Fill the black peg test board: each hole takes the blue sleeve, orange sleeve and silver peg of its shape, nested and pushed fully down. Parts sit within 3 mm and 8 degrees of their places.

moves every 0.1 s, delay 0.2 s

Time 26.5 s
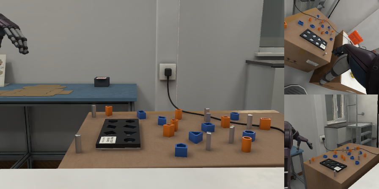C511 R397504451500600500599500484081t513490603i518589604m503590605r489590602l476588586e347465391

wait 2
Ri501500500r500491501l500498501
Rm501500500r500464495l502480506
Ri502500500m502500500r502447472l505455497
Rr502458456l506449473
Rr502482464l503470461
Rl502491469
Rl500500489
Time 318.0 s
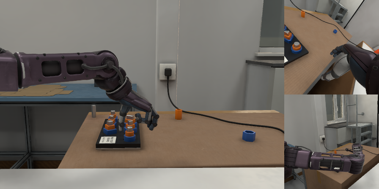C511 R496553412495598518595499533067t513499604i520579605m505579605r492534555l482533550e420510358

B517490546
B521487557
B525486567
B527485573
B529484579
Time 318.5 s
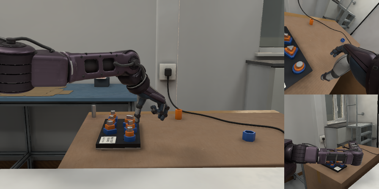C511 R507553436493598517588499547067t513499604i520579605m505579605r492534555l482533550e438510369

B530483581
B531482583
B530483581
B529483579
B527485573
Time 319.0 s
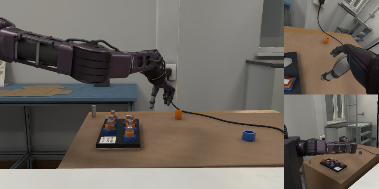C511 R517553485488598514572499570067t513499604i520579605m505579605r492534555l482533550e468510401

B525486568
B522488559
B518489548
B514491538
B509494526
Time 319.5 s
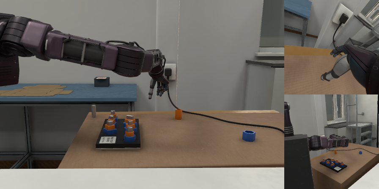C511 R514553529485598511553499585067t513499604i520579605m505579605r492534555l482533550e488510436

B504497513
hold
hold
hold
hold
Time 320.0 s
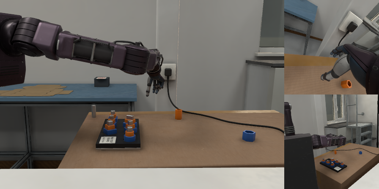C511 R511553539484598510547499588067t513499604i520579605m505579605r492534555l482533550e492510449

hold
hold
hold
R505499494501504501500
R512499487501508502500
R521499478503513504500
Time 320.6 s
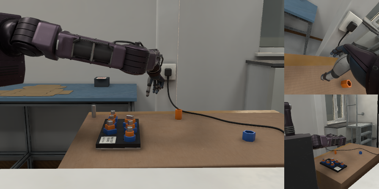C511 R512553539484598510548499588067t513499604i520579605m505579605r492534555l482533550e492510449

R525500473504516505500
R529500470504519506500
R531500468504520506500
R532499468505521506500
R532500467506521505500
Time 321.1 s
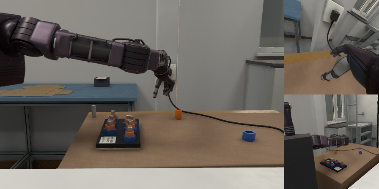C511 R523553528480596519567499574067t513499604i520579605m505579605r492534555l482533550e493508440

R531500467506521504500
R531500467506520504500
R531499467507521504500
R531499468507521504500
R531500468507521503500
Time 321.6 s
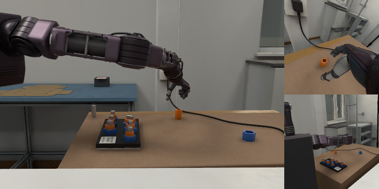C511 R538553513482592535588499548067t513499604i520579605m505579605r492534555l482533550e492504429

R531500468507520502500
R531500468507520501500
R531500467507521501500
R530500468508521501500
R530500468508521500500
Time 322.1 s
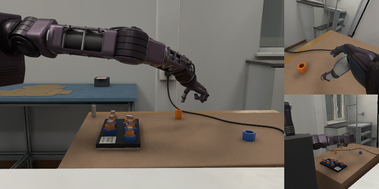C511 R553553499492586550599499516067t513499604i520579605m505579605r492534555l482533550e491500422

R529501468507520500500
R530500468507521499500
R530500468507521499500
R529500469508521498500
R529501469508521498500
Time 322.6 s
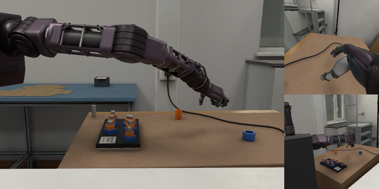C511 R568553483511579560598500483067t513499604i520579605m505579605r492534555l482533550e490498420

R530500469507521497500
R530500470507521497500
R529500470506521496500
R527501472506520496500
R524501475505518496500
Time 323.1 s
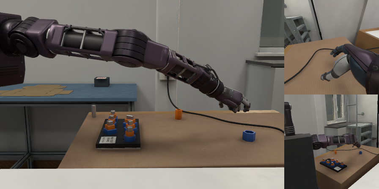C511 R583553469534571562587501451067t513499604i520579605m505579605r492534555l482533550e491501421

R518503481504514497500
R511505489502510497500
R505504495501506498500
hold
hold
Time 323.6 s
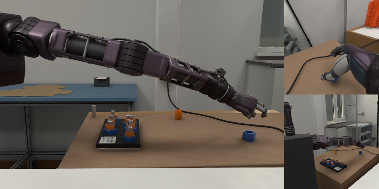C511 R593554459551565556574500433067t513499604i520579605m505579605r492534555l482533550e491508428

hold
hold
hold
R497499501
hold
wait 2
